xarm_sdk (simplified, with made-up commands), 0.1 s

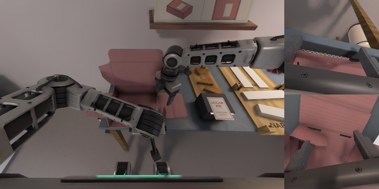R 416 -103 73, -5 2 -100, -88 -47 4, 82. L 267 -21 21, 23 1 -97, 0 100 1, 110. Base. Head 0 53. Camera 113 0 489, 60 0 -80, 0 -100 0
right.set_servo_cartesian([416.0, -103.3, 72.8, 177.8, 2.2, -61.9])
right.set_gripper_position(634)
left.set_servo_cartesian([267.3, -20.8, 20.7, 179.7, 13.5, 179.9])
left.set_gripper_position(850)
base.move(0.0, 0.0, 0.0)
head.move(-0.1, 53.0)

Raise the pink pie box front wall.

right.set_servo_cartesian([409.9, -105.2, 61.8, 174.9, 2.7, -61.9])
right.set_gripper_position(632)
left.set_servo_cartesian([282.7, -22.8, 38.2, 180.2, 21.5, 180.6])
